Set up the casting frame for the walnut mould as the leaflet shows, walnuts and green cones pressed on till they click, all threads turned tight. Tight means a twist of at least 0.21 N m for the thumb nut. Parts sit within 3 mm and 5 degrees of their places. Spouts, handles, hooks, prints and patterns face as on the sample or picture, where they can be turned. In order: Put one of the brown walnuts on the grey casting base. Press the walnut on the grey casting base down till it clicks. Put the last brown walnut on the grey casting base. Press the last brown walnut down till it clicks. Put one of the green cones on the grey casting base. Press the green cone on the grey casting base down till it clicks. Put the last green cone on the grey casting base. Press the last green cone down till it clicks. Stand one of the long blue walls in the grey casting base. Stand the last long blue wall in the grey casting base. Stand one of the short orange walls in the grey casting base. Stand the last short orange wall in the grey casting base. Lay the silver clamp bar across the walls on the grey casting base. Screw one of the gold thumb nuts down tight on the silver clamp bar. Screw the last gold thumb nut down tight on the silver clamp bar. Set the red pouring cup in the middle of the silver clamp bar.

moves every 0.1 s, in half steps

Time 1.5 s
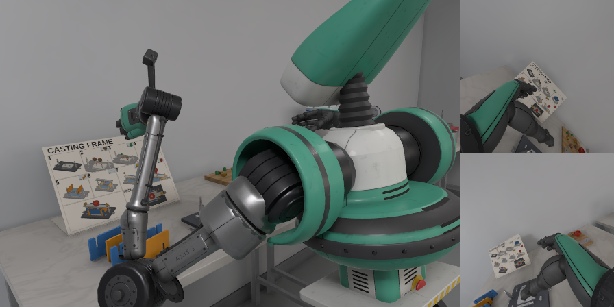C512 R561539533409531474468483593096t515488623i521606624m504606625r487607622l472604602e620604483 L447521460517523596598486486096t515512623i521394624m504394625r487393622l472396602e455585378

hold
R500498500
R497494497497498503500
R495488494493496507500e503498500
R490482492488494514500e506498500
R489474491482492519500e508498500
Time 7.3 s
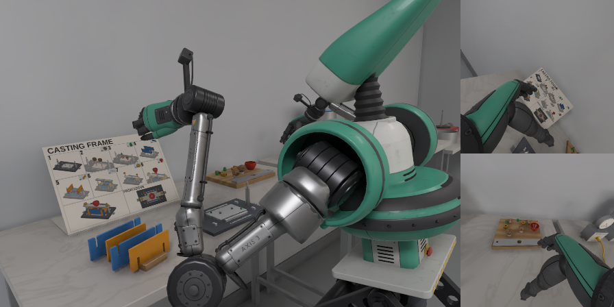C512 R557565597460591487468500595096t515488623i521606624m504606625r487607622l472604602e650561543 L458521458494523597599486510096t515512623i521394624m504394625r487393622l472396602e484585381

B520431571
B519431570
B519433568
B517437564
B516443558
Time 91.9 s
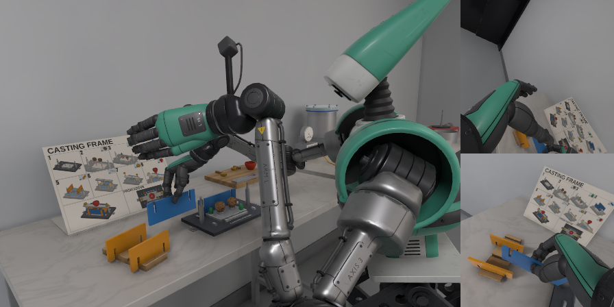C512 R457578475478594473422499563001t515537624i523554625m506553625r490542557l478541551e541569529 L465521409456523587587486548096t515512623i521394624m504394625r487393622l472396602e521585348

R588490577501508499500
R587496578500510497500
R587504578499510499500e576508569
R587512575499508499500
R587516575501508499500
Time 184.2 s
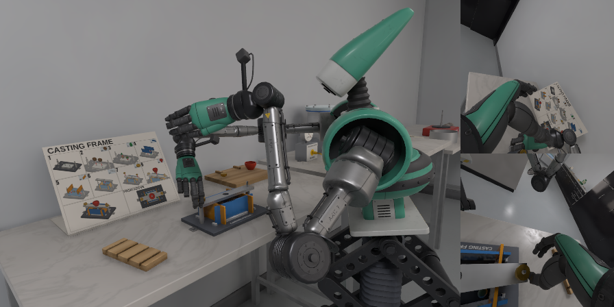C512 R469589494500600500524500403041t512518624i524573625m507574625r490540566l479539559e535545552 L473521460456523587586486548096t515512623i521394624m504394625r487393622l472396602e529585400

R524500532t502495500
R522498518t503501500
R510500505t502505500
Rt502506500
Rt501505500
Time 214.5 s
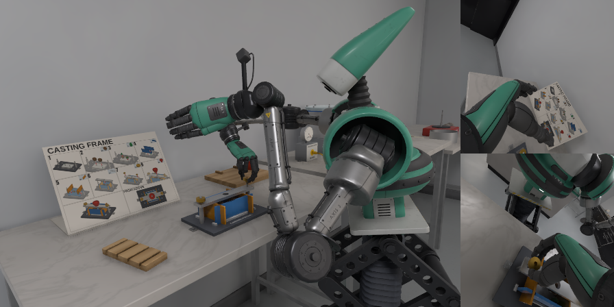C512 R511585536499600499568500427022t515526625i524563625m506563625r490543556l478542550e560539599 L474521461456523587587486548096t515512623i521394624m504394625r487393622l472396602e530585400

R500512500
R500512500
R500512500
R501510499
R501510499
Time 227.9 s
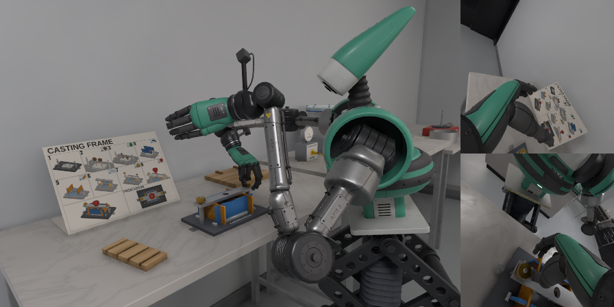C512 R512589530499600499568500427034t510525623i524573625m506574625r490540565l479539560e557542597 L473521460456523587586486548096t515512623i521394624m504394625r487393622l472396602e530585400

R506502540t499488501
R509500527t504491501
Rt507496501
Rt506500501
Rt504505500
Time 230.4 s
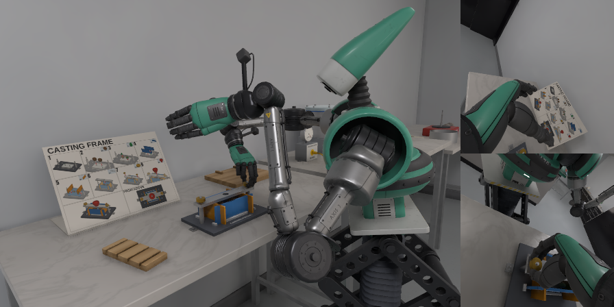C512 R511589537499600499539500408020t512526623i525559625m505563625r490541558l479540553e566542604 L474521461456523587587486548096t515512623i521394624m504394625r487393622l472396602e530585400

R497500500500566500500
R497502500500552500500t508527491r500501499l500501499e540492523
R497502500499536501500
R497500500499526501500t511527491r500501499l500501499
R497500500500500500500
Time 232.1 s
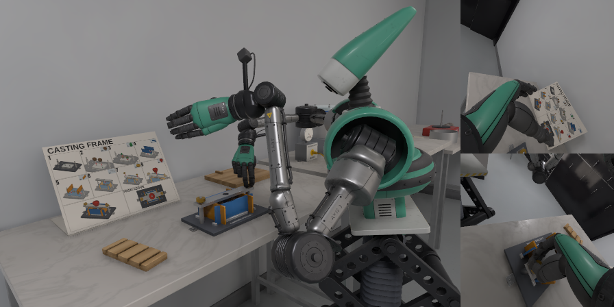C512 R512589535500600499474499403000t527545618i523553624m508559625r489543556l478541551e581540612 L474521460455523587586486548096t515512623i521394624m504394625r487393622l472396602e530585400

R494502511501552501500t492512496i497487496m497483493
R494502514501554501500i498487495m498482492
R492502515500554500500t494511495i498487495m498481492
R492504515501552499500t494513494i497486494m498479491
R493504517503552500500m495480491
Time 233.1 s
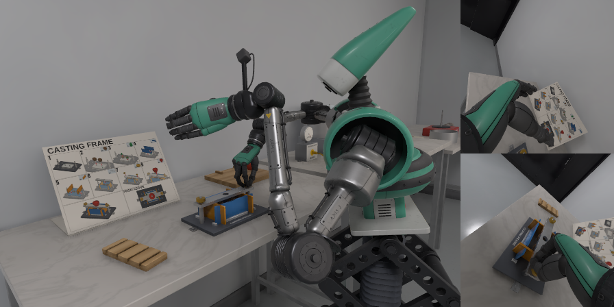C512 R511589533499600498429498429000t523547619i518552625m500557626r489543556l478541551e587538614 L473522460456523587587486548096t515512623i521394624m504394625r487393622l472396602e529585400

Ri502484493
Rm505482491
Rt495509496i502485494m505484492l500500501
R507500510t494495501i505495497m504495495r500500503l501499503
Rt493479505i505512501m500511499r501499504l501498507
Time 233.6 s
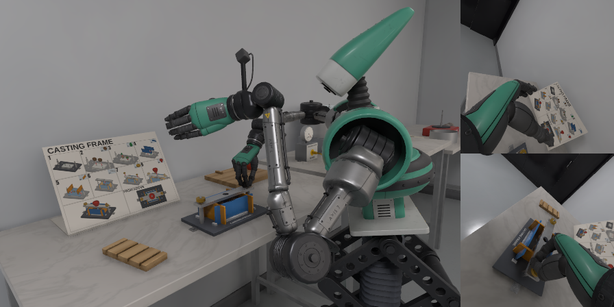C512 R511589533499600498430498429000t523547619i518553625m505557626r489543557l478541552e587537614 L473521460456523587586486548096t515512623i521394624m504394625r487393622l472396602e529585400

R505498509t492474505i504518500m501515499r501498508l501498505
Rt491474505i503518500m501515499
Rt490472505m501509500l500500502
R497504508t494485501m500503500r500500502
R495504515501500499500t499497500r500500502l500500502
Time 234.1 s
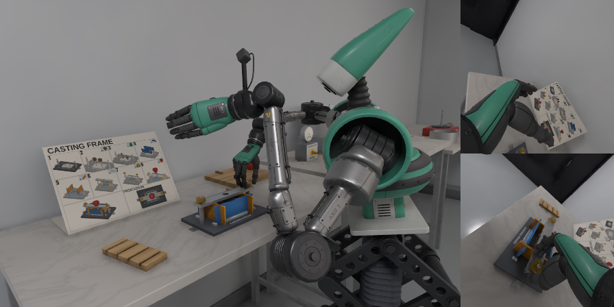C512 R512589535499600498429498429042t514517625i523573625m507574625r490541565l478539558e587537614 L474521461456523587587486548096t515512623i521394624m504394625r487393622l472396602e529585400

R495504515503478500500t501504500m500499500
R498502510503442500500
R500500503500410500500
R500500500499396499500
R500498500500390500500e431512471
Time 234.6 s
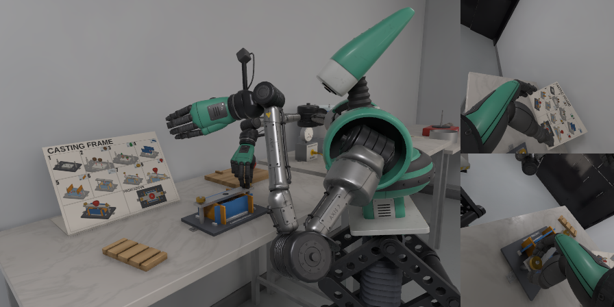C512 R511589537500600500474500404037t514520625i524573625m506573625r490541566l478539559e581541612 L474521461456523587586486548096t515512623i521394624m504394625r487393622l472396602e529585400

R500498500500388500500
R500498500500388500500
R500500500499390499500e415504445
R499500501500406500500t501505500i500496500m500496500
R497500500500444500500
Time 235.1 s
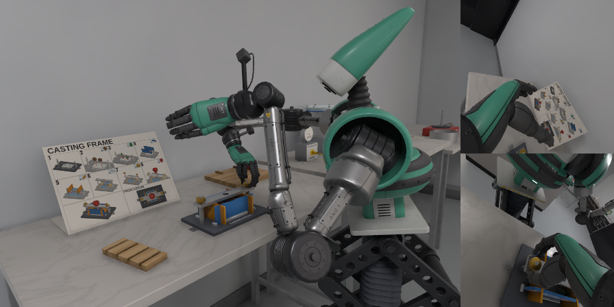C512 R511589537500600499561499421036t515521625i524572625m507572625r490541566l478539559e562542601 L473521461456523587586486548096t515512623i521394624m504394625r487393622l472396602e530585400

Rt500505500i500496500m500495500
R501500501t500505500i500496500m500495500
Rt500505500i500496500m500495500
Rt500500499i500496500m500495500
Ri500495500m500501500
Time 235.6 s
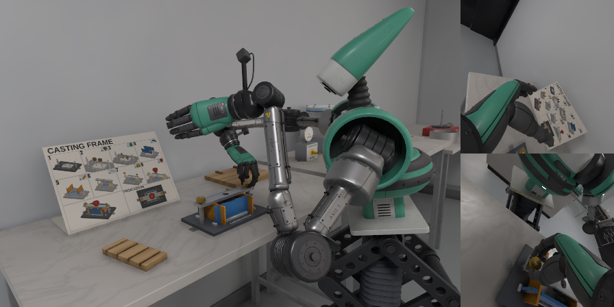C512 R511589537500600499568499427024t515526625i524566625m507566626r490541566l478539559e560542599 L474521461456523587587486548096t515512623i521394624m504394625r487393622l472396602e529585400

Ri500496500m500501500
Ri500495500
Rt501508499i499497499m500495499r500500499
Rt501515497i499494498m499492497r500500497l501500497
hold
R500500500t501515496i499492497m499492497r500500497
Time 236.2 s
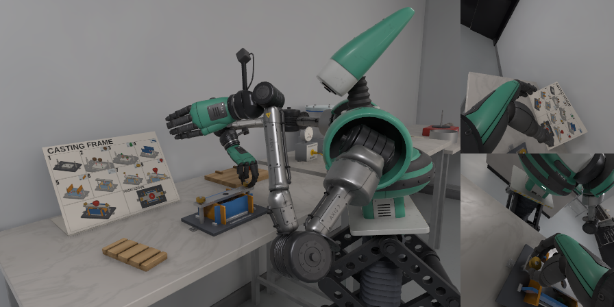C512 R511589537500600499568500427021t515527624i524563625m506565625r491541564l479539557e560542599 L474521461456523587587486548096t515512623i521394624m504394625r487393622l472396602e529585400

R500500500500504500500t502520494i498490496m500490496r500500497l501501498
R500500500500514500500l500501498
R500500500500530500500i498489497m500489496r499500497l500500498
R501500499500550500500t502522493m499488496r499500497l500500498
R500500497500564500500t503525492i498488496m499486495l500501498e548494535
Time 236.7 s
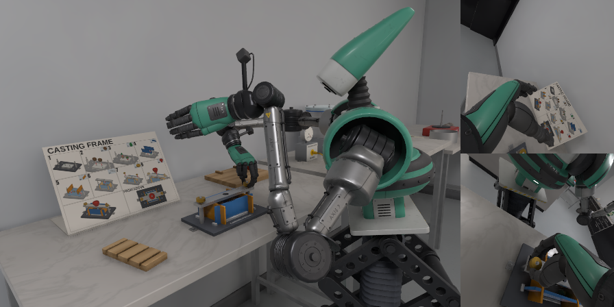C512 R511589537500600500553500415020t512528624i523561625m506565625r490540560l479540554e564543602 L474521461456523587587486548096t515512623i521394624m504394625r487393622l472396602e529585400

R499500499500570500500t506528490i498488496m499485494r500501497l500501498
R497500497500564500500t509529489i498488495m499483493l500501498
R499500499500490500500t512529489r500501498
Rt514529489i498491496m499482492r500501498l500501499
hold
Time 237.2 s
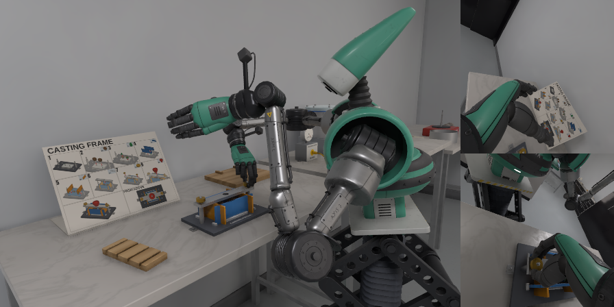C512 R512589537500600500536500407019t511528624i523559624m506565625r490542557l478541551e568543605 L474521461455523587586486548096t515512623i521394624m504394625r487393622l472396602e530585400

hold
hold
R499500499500512500500
R499500499500526500500e519492512
R499500499500534500500t511529488r500501500
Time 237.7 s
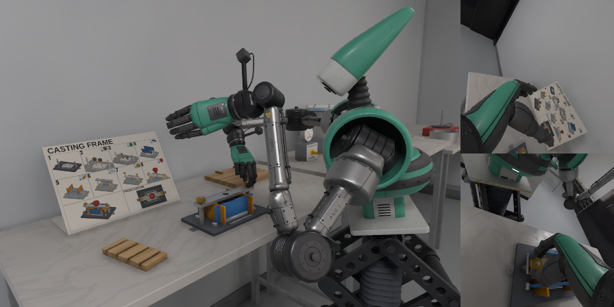C512 R512589537500600500529500404019t511529624i523560624m508566625r490542556l478542551e570542606 L474521461456523587587486548096t515512623i521394624m504394625r487393622l472396602e530585400

R499500499500532500500
R497500497500522500500t513530489i498491497m497481492
R496500498
Rt515530488m497481491
hold
hold
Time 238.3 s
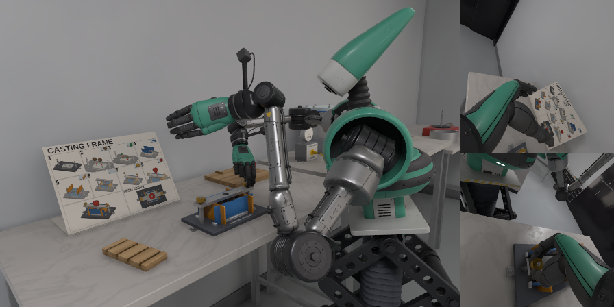C512 R512589537501600499515499401019t510528623i523558624m506566625r490543556l478542551e573542608 L474521461456523587587486548096t515512623i521394624m504394625r487393622l472396602e529585400

R499498499500502500500t509516496i499496499m499490497
R499496499500500500500t499500500i500499500m501500500
R499496499t500499500i500501500m500501500
R499496499t500499500i500502500m500502500
Rt501499500i500502500m500502500
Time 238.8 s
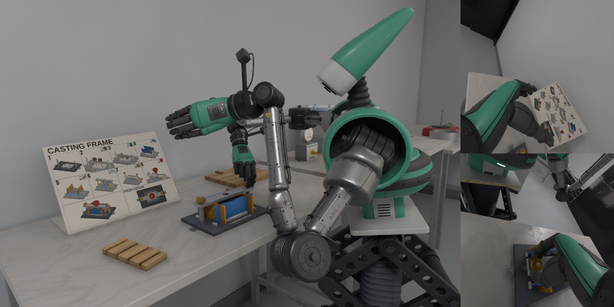C512 R512589537501600499516499401023t509526624i524560625m507568626r490543556l478542551e573542608 L474521461456523587586486548096t515512623i521394624m504394625r487393622l472396602e529585400

Rt501498500i500503500m500502500
Rt503493500i500511500m500507500r500499502l501498502
Rt504493500i500514500m500505499r500498506l500499503
Rt504496500r500499505l501498506
Ri500504501r500499503l500500504
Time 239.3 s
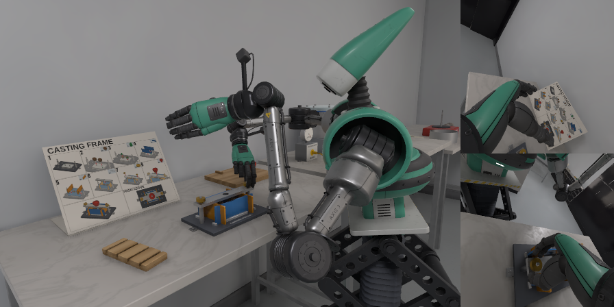C512 R512589537501600499515499401040t513519624i524574625m507574625r490541561l478540554e573542608 L474521461456523587587486548096t515512623i521394624m504394625r487393622l472396602e529585400

Rt502501500r500500502l500499502
R501500501r500500502l500500502
Rr500500502
Rr500500502
Rr500500502l500500501
Rr500500502l500500501
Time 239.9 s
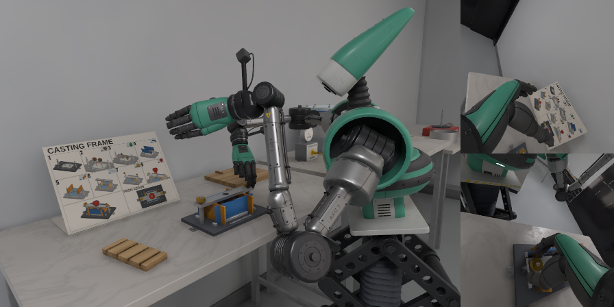C512 R512589537501600499515499401039t515520624i524574626m507574625r490541565l478540559e573542608 L474521461456523587587486548096t515512623i521394624m504394625r487393622l472396602e529585400

hold
R501488499t500494501i500506500m500506501r500499501
R501470499t500488501i500512500m500512501l501499501
R502458514500506500500t500484500i500516499m500515500
R504458540499514499500i500511500
R505466568499524496500e551486524
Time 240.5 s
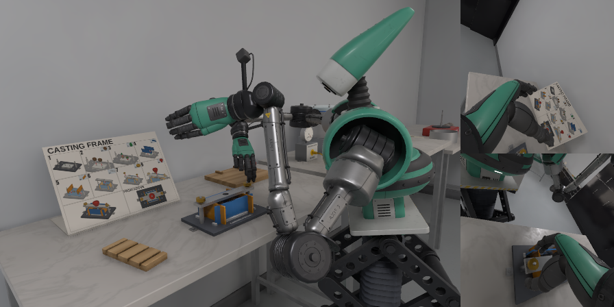C512 R512582540501600499511499401068t515505624i524589625m507588625r490540566l479539560e576540609 L473521460456523587587486548096t515512623i521394624m504394625r487393622l472396602e529585400

R507478591499532493500e565490527
R509488602499538493500e572496526
R509492608499540493500
R509492608499540493500
R509492608499540493500
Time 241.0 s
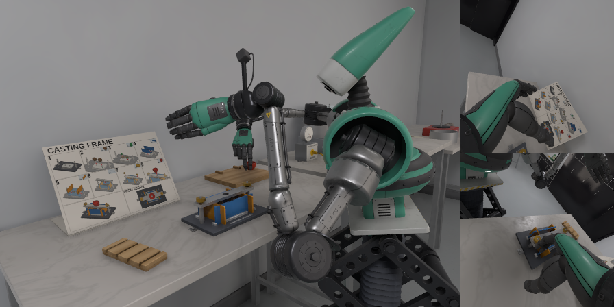C512 R515578565506600496479498402072t515503624i524590626m507590625r490540566l479539560e593539615 L474521461456523587587486548096t515512623i521394624m504394625r487393622l472396602e530585400

R509494608499540493500
R509498608499540493500
R507502609499540493500
R507504609497538494500
R509508608497538494500
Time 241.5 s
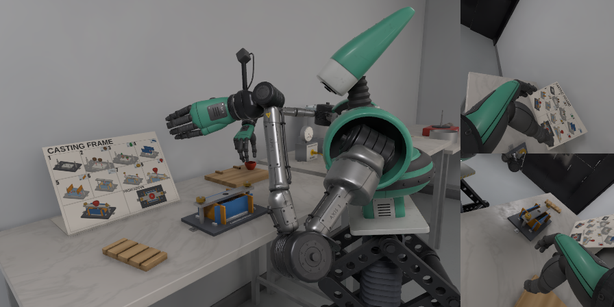C512 R517578593510599491447498415072t515503624i524590626m507590625r490540566l479539560e605541617 L474521461456523587587486548096t515512623i521394624m504394625r487393622l472396602e530585400

R509512608497540494500
R509516608497540494500
R509518608496540496500
R509522608496540496500e507498502
R509526608496540496500e503496500
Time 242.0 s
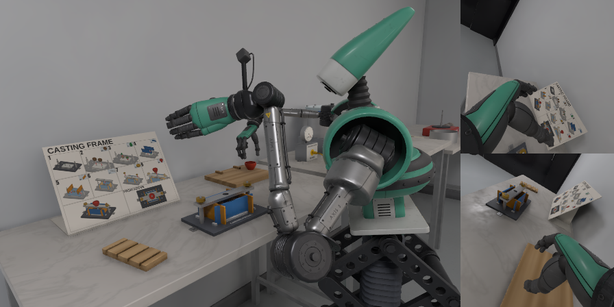C512 R519582620510598484421498439072t515503624i524590626m507590625r490540566l479539560e609541617 L474521461456523587587486548096t515512623i521394624m504394625r487393622l472396602e530585400

R507526609497538497500
R509526608497538497500
R509526602496538496500
R508524595496536496500
R505520577497528497500
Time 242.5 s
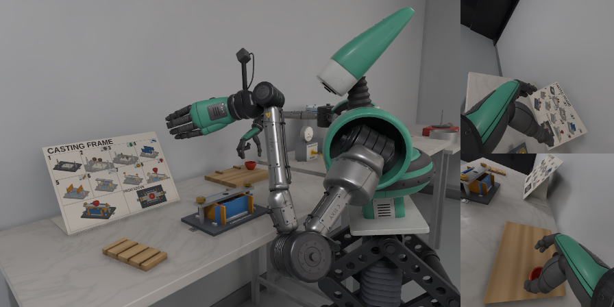C512 R522589647507597476405499468072t515503624i524590626m507590625r490540566l479539560e605542617 L474521461456523587587486548096t515512623i521394624m504394625r487393622l472396602e529585400

R503514554499520499500
R501508531500512500500
hold
hold
hold
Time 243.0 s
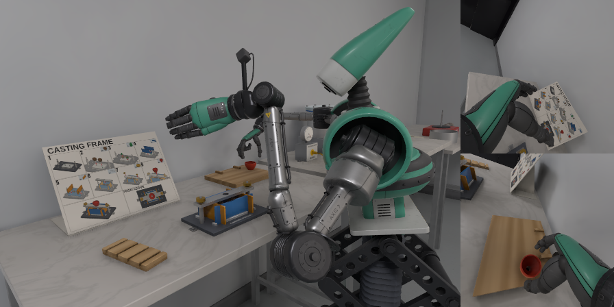C512 R522591655505597475402499478072t515503624i524590626m507590625r490540566l479539560e602543617 L474521461456523587587486548096t515512623i521394624m504394625r487393622l472396602e529585400

hold
hold
R497514497
R493530495501500499500
R493538495
R497532497t500505500i500499499m500497500
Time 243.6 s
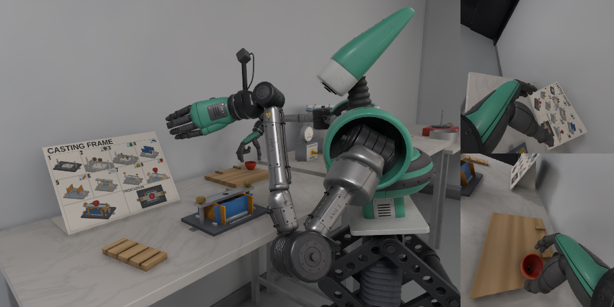C512 R521596654506597476402500478072t515503624i524590626m507590625r490540566l479539560e601544617 L474521461456523587587486548096t515512623i521394624m504394625r487393622l472396602e530585400

R500520500t500507500i500497499m500495500
R503508500i500496500
R501502501t500506500i500494500m500495500
Rt500505500i500494500m500495500
Ri500495500m500495500
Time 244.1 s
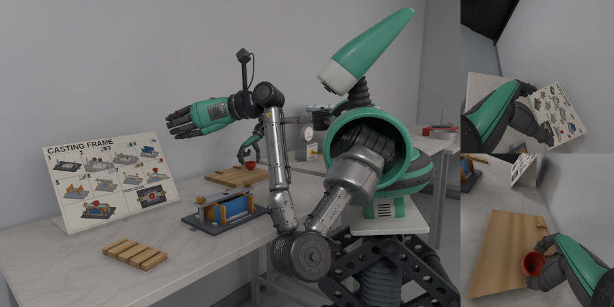C512 R521599654505597476402500478057t515512624i524583625m507583625r490540566l479539560e601545616 L474521461456523587587486548096t515512623i521394624m504394625r487393622l472396602e529585400

Rt500504500i500495500m500495500
R501500499t500499500i500495500m499500500
Rt500501500i500499500m499500500
Rt500507500i500499500m500498500r500500499l500500499
R500500500t501513499i500496500m500494499r500500497l500500497
Rt501516499i499494500m500493499l501500497
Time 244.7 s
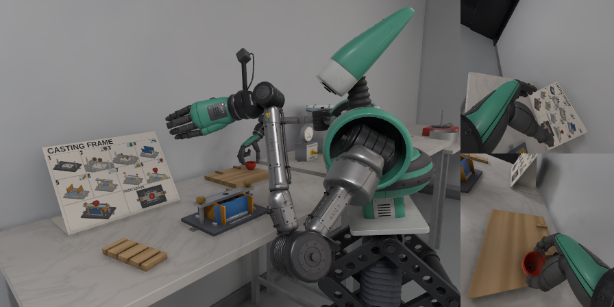C512 R521599654505597476402500478052t515514624i524581625m506581625r490540565l479539559e601545617 L474521461456523587587486548096t515512623i521394624m504394625r487393622l472396602e529585400

Rt501514498i499493499r500500497
Rt501514498i499491499m500491498r500500497l501501497
R500490500
R500470500r500500497
R498452486t501515498m500493499r500500497l500500498
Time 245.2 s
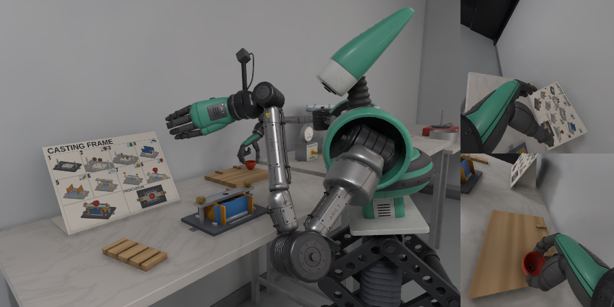C512 R521597654506597476402500478050t515514624i524579625m506579625r491540561l479540555e601545617 L474521461456523587587486548096t515512623i521394624m504394625r487393622l472396602e529585400

R493446463
R486452434i499493499r500501497l500500498
R482462408
R477468391
R476470387r499501499l500501499
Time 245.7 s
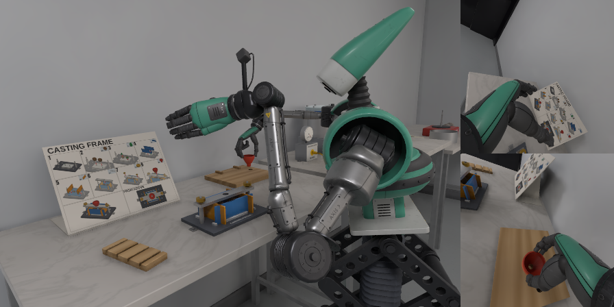C512 R518586637505597476402500478050t515514624i524579625m506580625r491541557l479540552e611542617 L474521461456523587587486548096t515512623i521394624m504394625r487393622l472396602e529585400

R476470387
R476472387
R476474387r500502499l500501499
R476474387e497490503
R476476387e491488502
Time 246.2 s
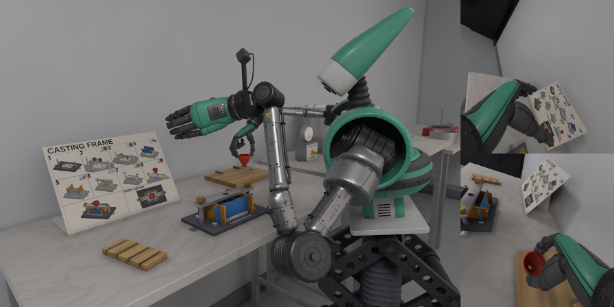C512 R511579608505597476402500478050t515514624i524579625m506580625r490542556l478541551e614541617 L474521461456523587586486548096t515512623i521394624m504394625r487393622l472396602e530585400

R476478387
R478486386
R478486386
R475488385
R475492385
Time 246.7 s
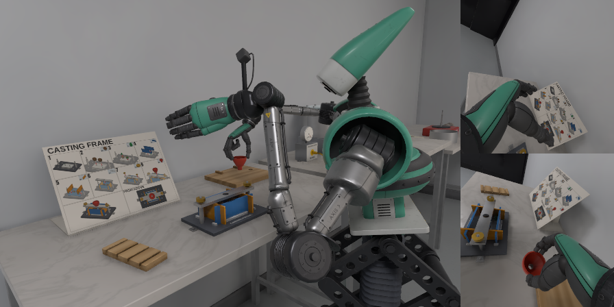C512 R505574579505597475403500478050t515514624i524579625m506580625r490543556l478542551e607539617 L474521461456523587586486548096t515512623i521394624m504394625r487393622l472396602e530585400

R475496385e446488497
R476498387e439482493
R475500385
R476502384
R476504384
